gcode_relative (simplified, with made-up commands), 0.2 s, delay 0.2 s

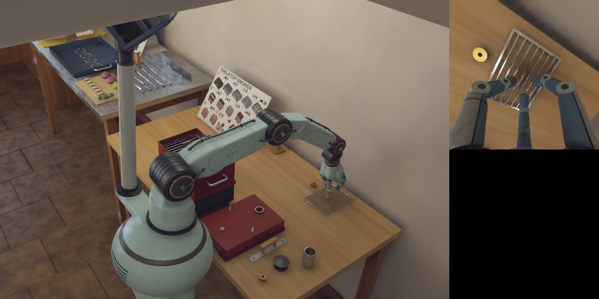R 708 -48 66, 19 0 -98, 0 -100 0, 31, tips 0 -23 146, 20 12 146, -20 12 146. Base. Camera -533 -972 1301, 48 66 -58, 81 -58 2

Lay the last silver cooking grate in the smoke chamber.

G91 G1 X-0.7 Y0.3 Z-15.0 A-0.1 B-0.4 C0.0 S15.6
M100 (thumb) 0.0 3.8 0.0
M100 (index) -3.3 -1.8 0.1
M100 (middle) 3.3 -1.7 0.0
